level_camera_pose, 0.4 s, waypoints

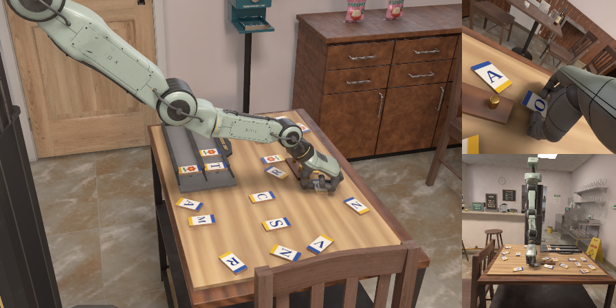R 289 932 1317, 1 100 9, 100 -1 6, 18, tips 23 30 129, 23 81 130, 8 53 83, -14 49 75. Base. Camera 944, 1 52 85, 100 -1 0
R572733579501600509600499506018t500500500i500500500m500500500r500500500 B500500500

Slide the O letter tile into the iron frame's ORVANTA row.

R572728579501600509600499506003t500505498i501492498m500500495r500501496
